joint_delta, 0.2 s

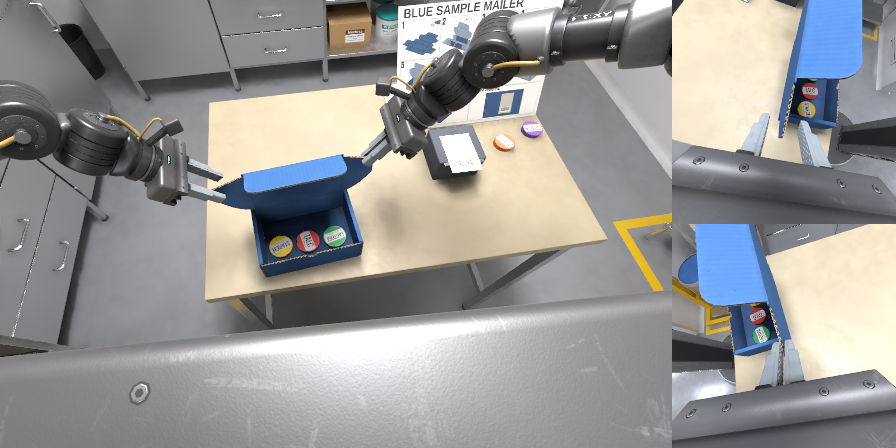R joints 91 33 -119 94 -29 20 -117, 532 -114 1035, -7 61 -79, 100 7 -4, 5. L joints 77 52 -97 110 -42 3 -118, 489 190 1039, 10 -61 -79, -99 -15 -2, 40. Torso joints 902. Base. Head -6 63. Camera 113 -6 1578, 45 -4 -89, -10 -100 0

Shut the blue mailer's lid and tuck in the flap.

R500500500499500500500502 L491497500505508484501468
